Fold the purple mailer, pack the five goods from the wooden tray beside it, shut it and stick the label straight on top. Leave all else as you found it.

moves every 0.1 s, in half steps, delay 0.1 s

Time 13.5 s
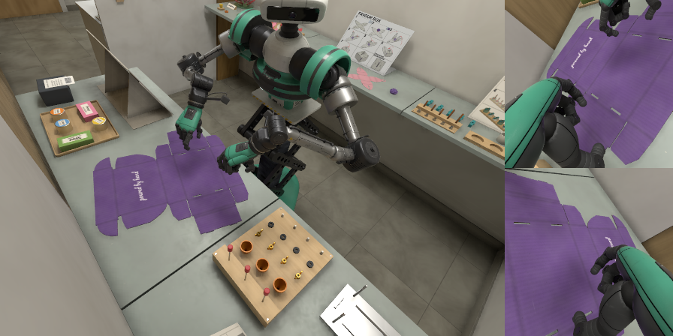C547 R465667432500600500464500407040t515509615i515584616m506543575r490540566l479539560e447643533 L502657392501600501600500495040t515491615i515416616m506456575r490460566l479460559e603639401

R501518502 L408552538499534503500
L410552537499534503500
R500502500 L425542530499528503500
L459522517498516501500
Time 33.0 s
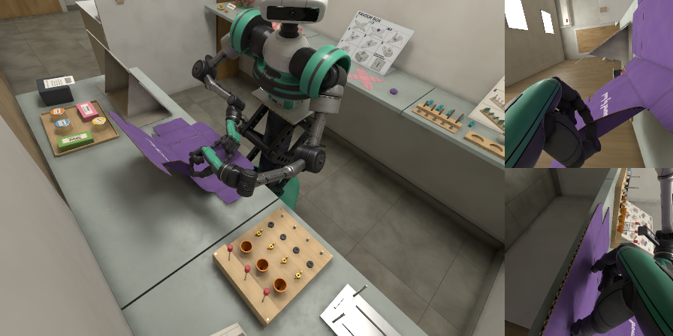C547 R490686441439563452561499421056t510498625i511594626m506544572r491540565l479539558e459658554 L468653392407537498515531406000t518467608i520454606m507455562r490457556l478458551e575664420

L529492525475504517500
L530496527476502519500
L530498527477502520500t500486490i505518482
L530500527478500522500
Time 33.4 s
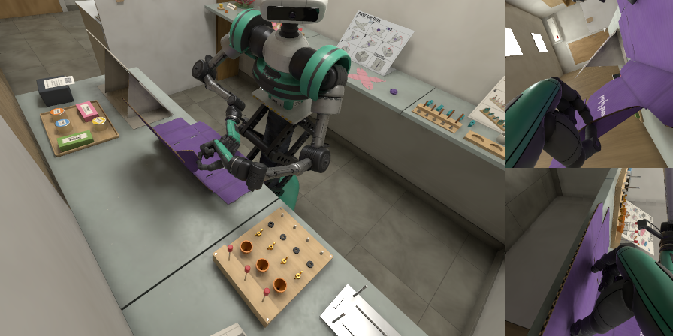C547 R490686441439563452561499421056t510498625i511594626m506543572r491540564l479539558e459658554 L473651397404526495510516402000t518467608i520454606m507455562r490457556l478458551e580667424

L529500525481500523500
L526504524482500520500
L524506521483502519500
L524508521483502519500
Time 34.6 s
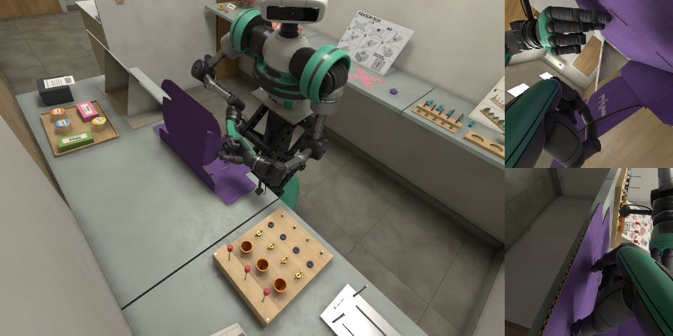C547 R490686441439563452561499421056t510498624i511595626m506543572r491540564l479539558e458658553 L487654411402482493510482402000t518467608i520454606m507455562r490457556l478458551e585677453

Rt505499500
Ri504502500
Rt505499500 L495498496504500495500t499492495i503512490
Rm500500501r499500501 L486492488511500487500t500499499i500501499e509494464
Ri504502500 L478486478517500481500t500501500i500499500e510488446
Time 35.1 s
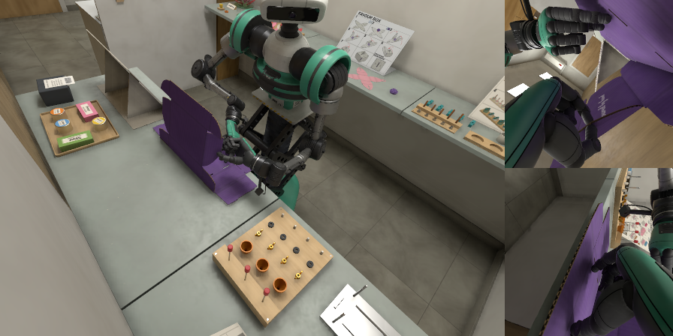C547 R490686441439563452561499421056t510498624i511595625m506543572r491540564l479539558e458657553 L487654410402483493509483402000t518467608i520454606m507455562r490457556l478458551e585677452

Rt505498501 L476486475519500477500t500502500i500498501e498488445
L473488474521500476500t500502500i500498501
L469490474523500475500t500502499i500498501
L467492471524498474500t499506498i498489501m500501504r500501502l500501501
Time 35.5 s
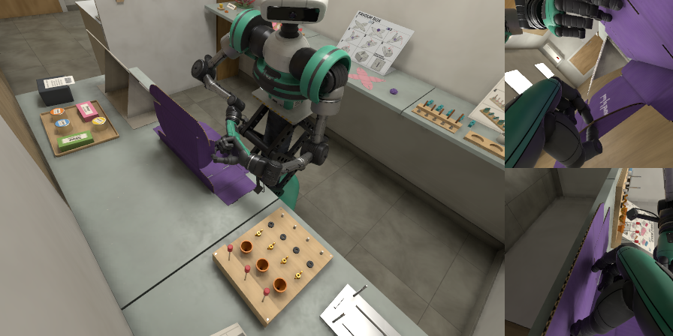C547 R490686441439563452561499421057t510498625i511595625m506543573r490540565l479540558e458658553 L482652406400499493507494400002t519470609i520452607m507455562r490457556l478458551e584675441

L468494470523498472500t498511498i498482500m500502507r500502506l501502505
L470496469523498475500t497515499i497479500m500502507r500501504l500501504
L473500465524500477500t495518505i498480500m500501507r500503504l500501502
L477504460526498478500t497516505i498487500r500502504l501502503
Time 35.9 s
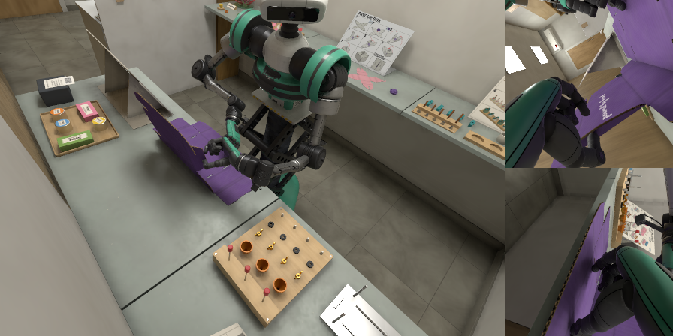C547 R490686441439563453561499420056t510498625i511595625m506543573r490540565l479540558e458658553 L475651399402520494509512401025t517484608i517431608m507457570r490458561l478460555e576670430

L478504459526498478500t496511504m499499503
L488508444528496477500t500500502
L511512412534494475500t501493500m500500501r500500502l500500501
L524514407541490476500t502490497r500499502l500499501
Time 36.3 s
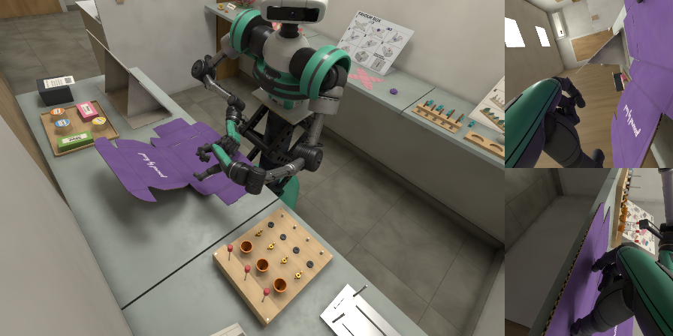C547 R490686441439563453561499420056t510498625i511595625m506543573r490540565l479540558e458658553 L472652391406534498512527405043t513497613i516422608m506456573r490461564l479462558e572666424

L515512435547484477500t502492495
L501512469551480477500t501495495l500499501
L493510483551478477500
L492512486551478477500l500500501
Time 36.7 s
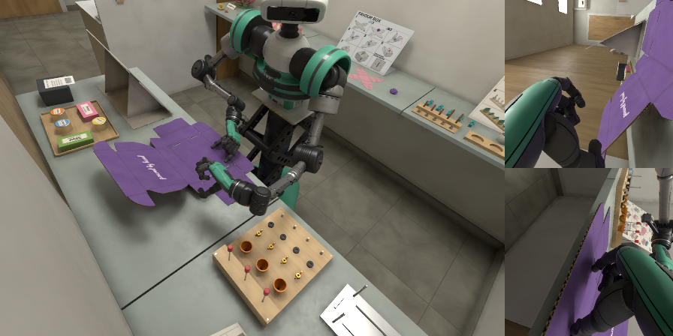C547 R490686441439563453561499420057t510498625i511595625m506543573r490540565l479540558e458658553 L475656377414551504530557424031t516485608i516421608m506457574r490460566l479461559e570662418

L494512485551478477500
L494510485552478478500
L493510483552478478500
L493512483551478477500
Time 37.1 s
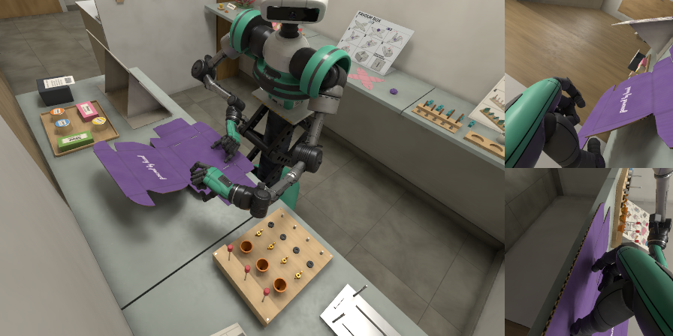C547 R490686441439563453561499420057t510498625i511595625m506543573r490540565l479540558e458658553 L474658375421560512548573451031t516485607i516421608m506457574r490460566l479461560e570662419

L493512483551478477500
L494512485551478477500
L494514485552480478500
L494514482552480478500
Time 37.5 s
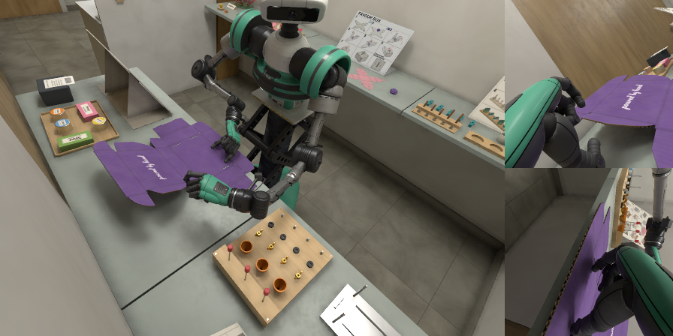C547 R490686441439563453561499420057t510498625i511595625m506543573r490540565l479540558e458658553 L473661372429566524565575489031t516485607i516421608m506457574r490460566l479461560e571663420

L494512482551478477500
L494512482551478477500
L493514483551478477500
L486524485549482473500
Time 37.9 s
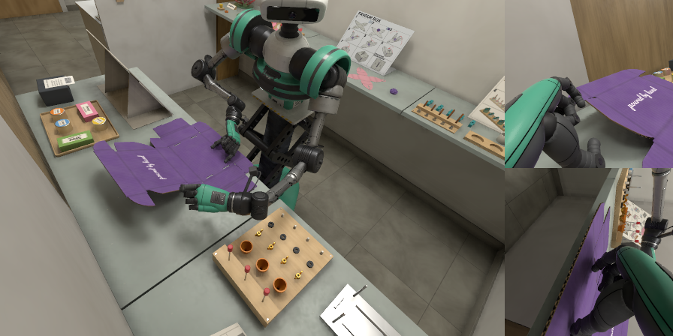C547 R490686441439563453561499420057t510498625i511595625m506543573r490540565l479540558e458658553 L472663369435565539575561526031t516485607i516421608m506457574r490460566l479461560e571663419

L471540489546488468500
L454556497537496464500
L438570504523506463500
L432574507512512465500
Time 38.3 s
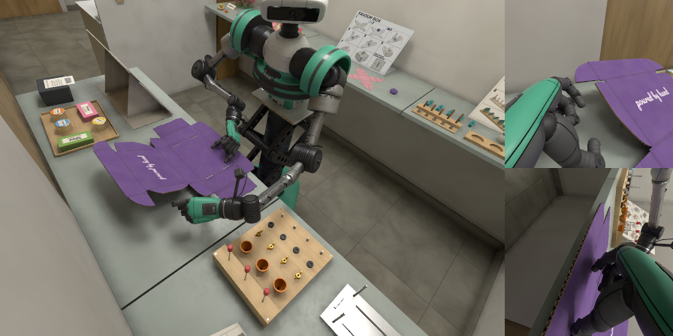C547 R490686441439563453561499420057t510498625i511595625m506543573r490540565l479540558e458658553 L465673368447563557583527548031t516485607i516421608m506457574r490460566l479461560e563656414

L455550506506510478500
L482518501501504490500
hold
hold
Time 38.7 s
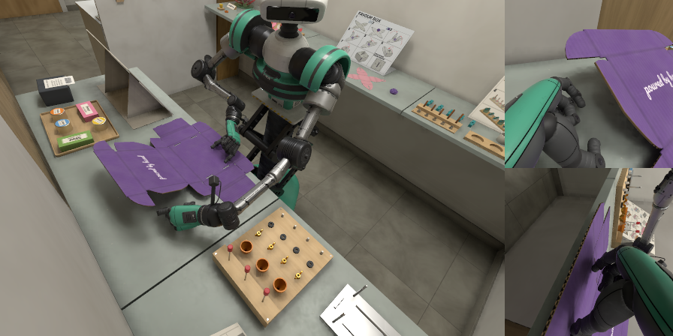C547 R490686441439563453561499420057t510498625i511595625m506543573r490540565l479540558e458658553 L458682369459566563589514544031t516485607i516421608m506457574r490460566l479461560e554649411

hold
hold
R497516499 L486500515505502504500
R497520499 L474500531509504511500
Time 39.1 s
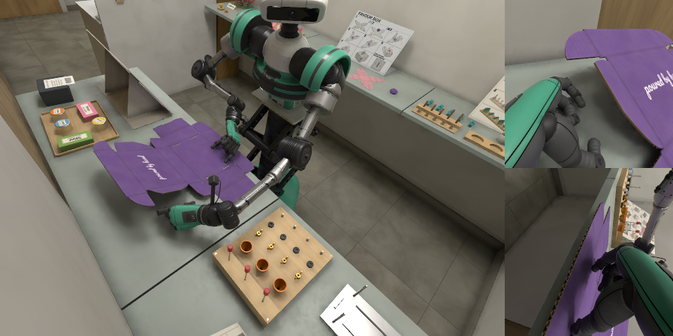C547 R490686441439563453561499420057t510498625i511595625m506543573r490540565l479540558e458658553 L458681369459566562589514544031t516485607i516421608m506457574r490460566l479461560e554649411

R497522502 L466498541513506513500
L467500538510506513500
L471494538503510512500
R496520500 L478490538494514513500
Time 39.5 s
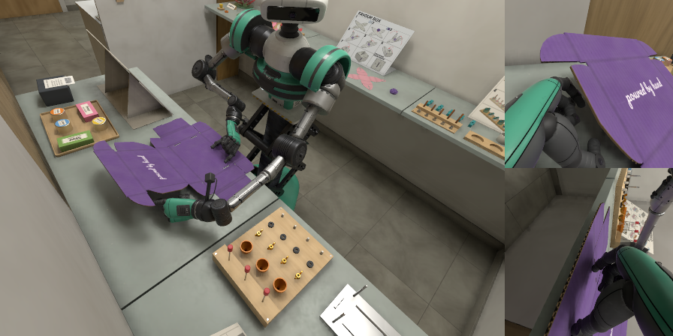C547 R490687441439563452560498420057t509498625i511595625m506543573r490540565l479540558e458658553 L451681378456558569589519541031t516485607i516421608m506457574r490460566l479461560e550650414

L481486539489516513500
L484488540489516513500
L489486548489518516500
L498486557491520517500
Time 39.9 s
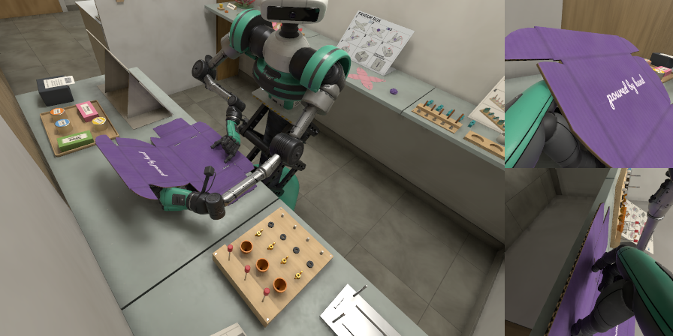C547 R490687441439563452560498420057t509497625i511595625m506543573r490540565l479540558e458658554 L448677388459559569591532527031t516485607i516421608m506457574r490460566l479461560e548652418

L520494558498514513500e534540522
L535500551504508507500e556546516
L534498534e552534509
L521490520
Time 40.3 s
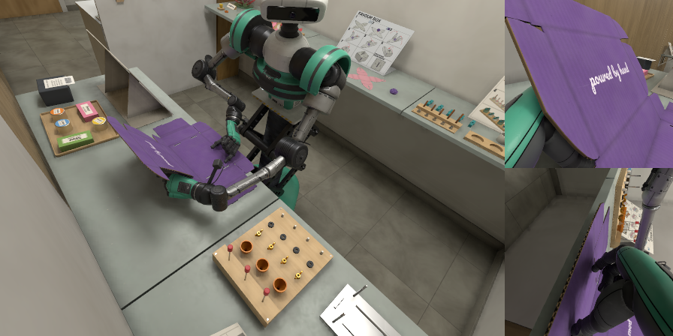C547 R490687441439563452560498420057t508497625i511595625m506543573r490540565l479540558e458658554 L453676399460557572590538520030t515484607i516421608m506457574r490460566l479461560e557660421

L515486514t501500500
L516488516504500500500
L520490518t503501500
L521490520505502501500
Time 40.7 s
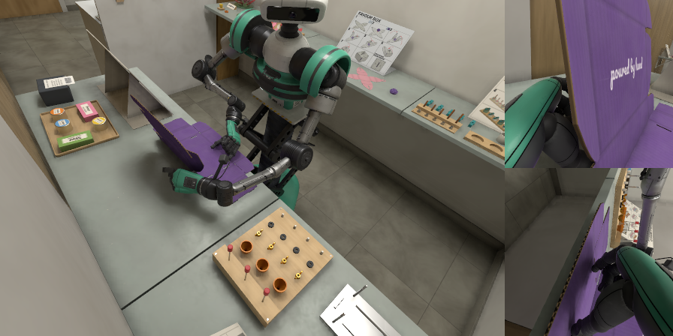C547 R490687441439563452560498420057t509497624i511595625m506543573r490540565l479540558e458658554 L456674402460556573590538521030t513484607i516421608m506457574r490460566l479461560e561662423

L522492526500510507500t504501500
L521494532493516511500t504502500
L516498530489518509500t505502500
L509504527489520504500
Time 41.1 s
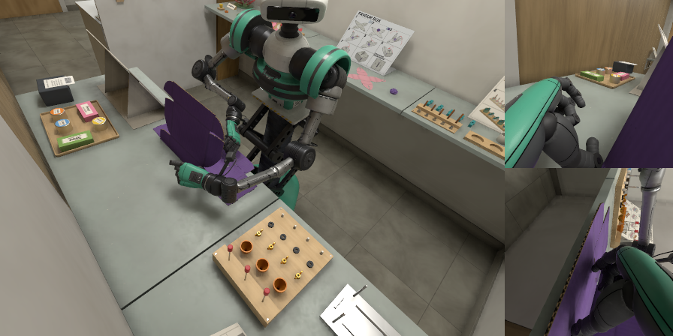C547 R490687441439563452561498420057t508497624i511595625m506543573r490540565l479540558e458658554 L461672408463556574589543512029t514483607i516421608m506457574r490460566l479461560e564665425

L505506525488520500500
L505506525488518500500t503502500
L506508522488516500500t503502500
L506510522486514499500
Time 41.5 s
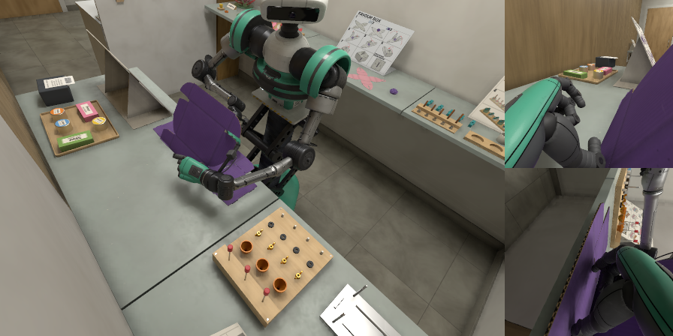C547 R490687441439563452561498420057t508497624i511595625m506543573r490540565l479540558e458658554 L463673413472562573589545496030t516484607i516421608m506457574r490460566l479461560e563664424

L503512521484514500500
L503512521484514500500
L506514522480514502500t501501500
L509516523479512503500
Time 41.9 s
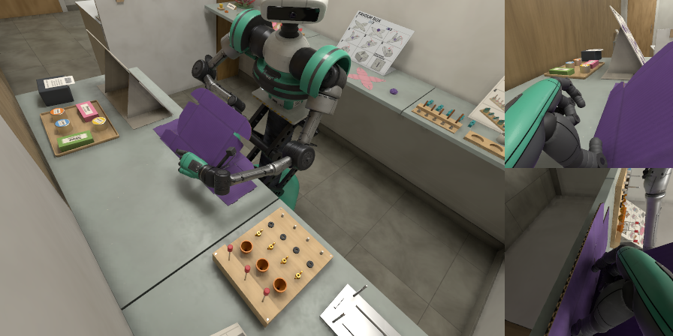C547 R490687441439563452561498420057t508497624i511595625m506543573r490540565l479540558e458658554 L464675417480571568588543481031t518485607i516421608m506457574r490460566l479461560e563663423

L509518520482506506500t500500499
L509518516488502507500
L506518510
L502518508500498504500t502501500
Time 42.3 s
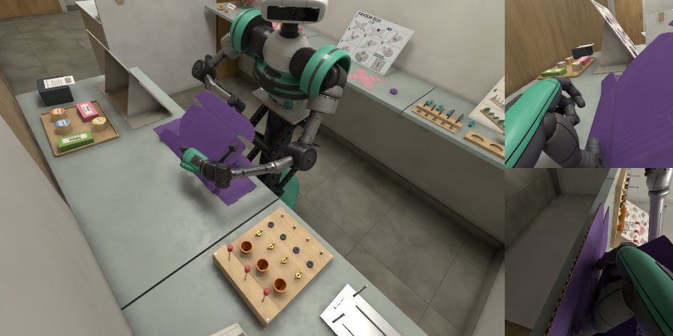C547 R490687441439563452561498420057t509497624i511595625m506543573r490540565l479540558e458658554 L466676420481578559585544470030t515484607i516421608m506457574r490460566l479461560e565663422

hold
hold
hold
L493508492516492495500t503502500
L486500480529488490500
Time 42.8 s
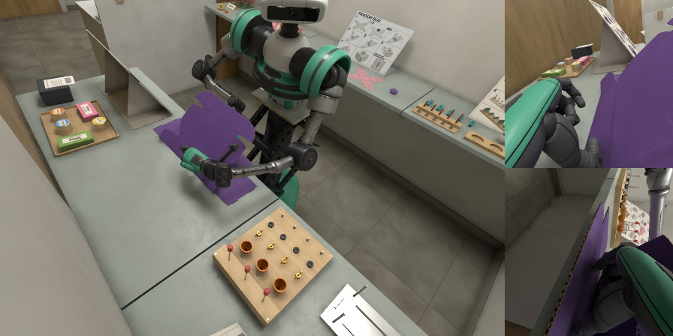C547 R490687441439563452561498420057t508497624i511595625m506543573r490540565l479540558e458658554 L466676420480579559585544470030t515484607i516421608m506457574r490460566l479461560e565664423

L485494474531482493500
L488492472525480499500
L493492472523480503500t500501500
L493494472522480501500
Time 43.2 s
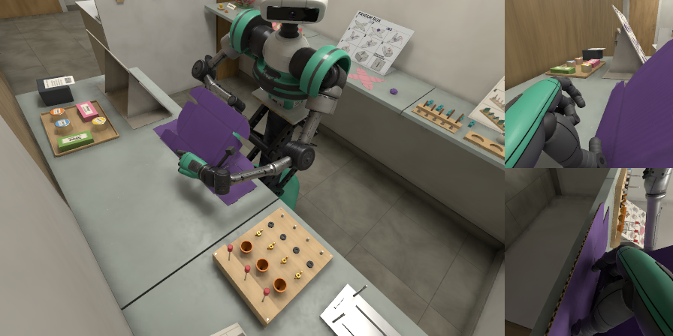C547 R490687441439563452560498420057t508498625i511595625m506543573r490540565l479540558e458658554 L463674416478568570589543486031t518485607i516421608m506457574r490460566l479461560e563663423

L493496472518478499500t499501500
L493498472515478498500
L493500472513478499500
L493500472513480499500t499501500
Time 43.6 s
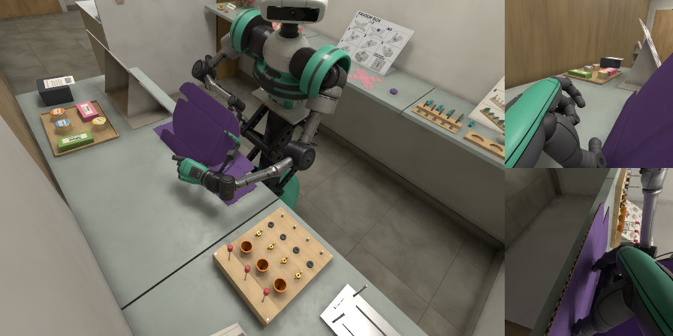C547 R490687441439563452560498420057t508498625i511595625m506543573r490540565l479540558e458658554 L462672411468559574590544505031t517485607i516421608m506457574r490460566l479461560e564665424

L489502474510484494500
L485504474508486490500
L483504480t499500499
L486506485500496496500
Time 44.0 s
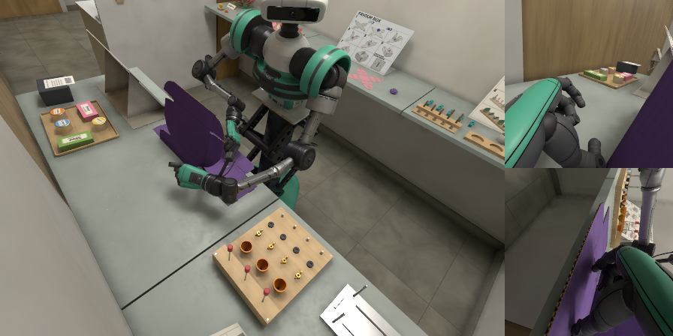C547 R490687441439563452560498420057t508497625i511595625m506543573r490540565l479540558e458658554 L459672405461554574590539519031t516485607i516421608m506457574r490460566l479461560e564665425

L488506488496498498500
L491506489496498498500
L492506491
L490504492t501501500
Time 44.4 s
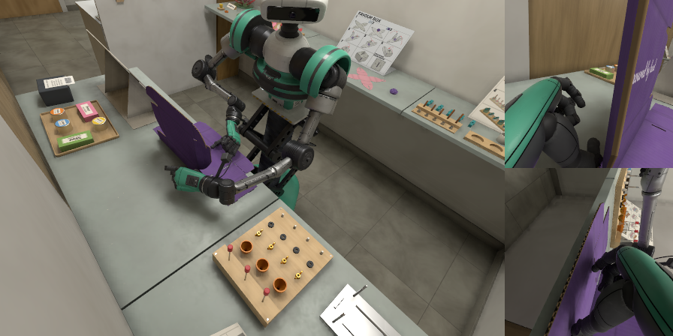C547 R490687441439563452560498420057t508497625i511595625m506543573r490540565l479540558e458658554 L457673403460556573590537520030t515484607i516421608m506457574r490460566l479461560e562663423

L490504492
L493506492
L492508491
L494508485500498500500
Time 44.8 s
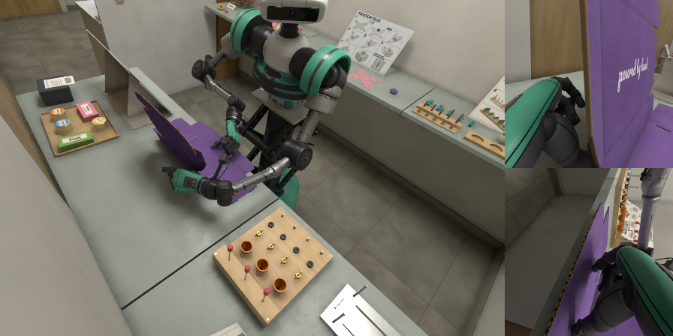C547 R490687441439563452560498420057t508497625i511595625m506543573r490540565l479540558e458658554 L456674401460556573591537520031t516485607i516421608m506457574r490460566l479461560e560662422

L513506460497496499500
L537504432495490499500t500499500
L553498409493480500500
L555494400494472497500
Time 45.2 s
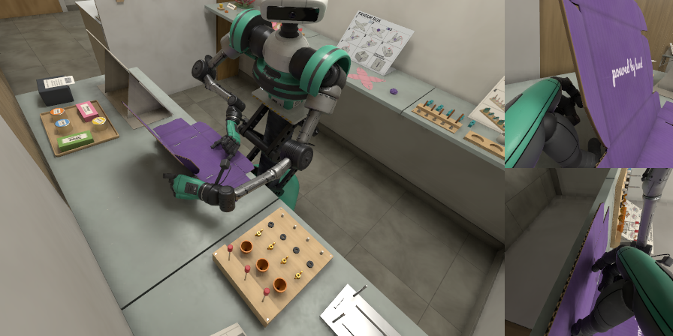C547 R490687441439563452560498420057t508498625i511595625m506543573r490540565l479540558e458658553 L458675394458558570590538523031t516485607i516421608m506457574r490460566l479461560e561660420

L558486394494464494500
L564478400495460491500
L585466439500462484500e594508494
L600454485503468477500
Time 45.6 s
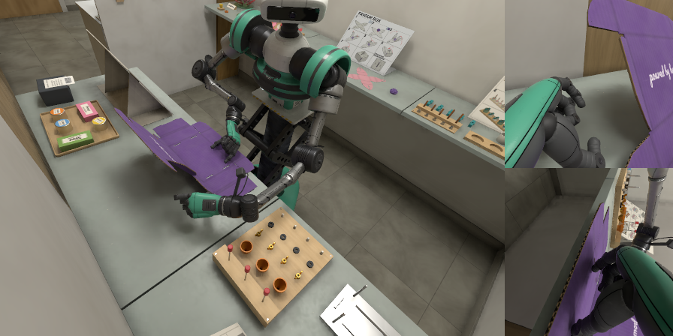C547 R490687441439563452560498420057t508497625i511595625m506543573r490540565l479540558e458658554 L471672372445563555583536542030t516484607i516421608m506457574r490460566l479461560e572661417

L603448525500480477500
L594452545494496482500
L568466553482518497500
L542482552470536508500
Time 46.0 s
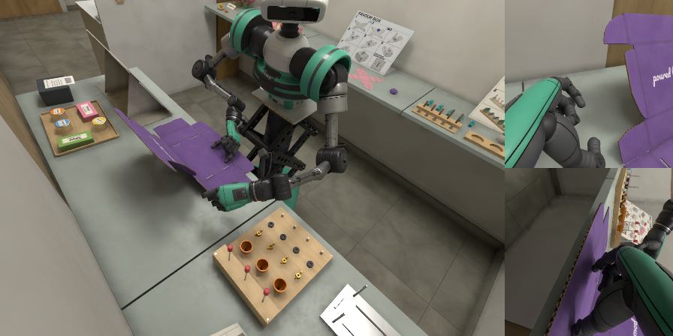C547 R490687441439563452560498420057t508497624i511595625m506543573r490540565l479540558e458658554 L494661376448572545581525553030t516484607i516421608m506457574r490460566l479461560e599661419

L528490551464544514500
L525490550462546518500
L526490552462546518500
L528490551462546518500
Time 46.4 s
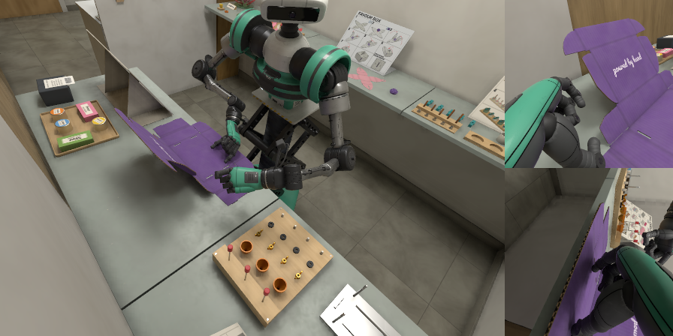C547 R490687441439563452560498420057t508497625i511595625m506543573r490540565l479540558e458658554 L500658385452578540588542523030t516484607i516421608m506457574r490460566l479461560e602662421

L528490551462546518500
L528490551463546517500
L527490549463546517500
L527490549462546518500
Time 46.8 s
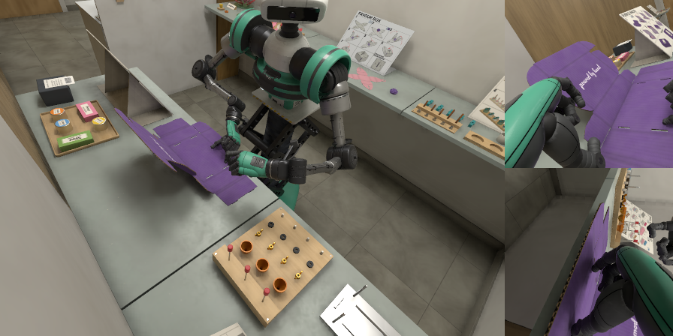C547 R490687441439563452560498420057t508497625i511595625m506543573r490540565l479540558e458658554 L506656396454583532583553482030t516484607i516421608m506457574r490460566l479461560e605662423

L528490551462546518500
L527490547465544516500
L516494528477528509500
L505500509491512505500
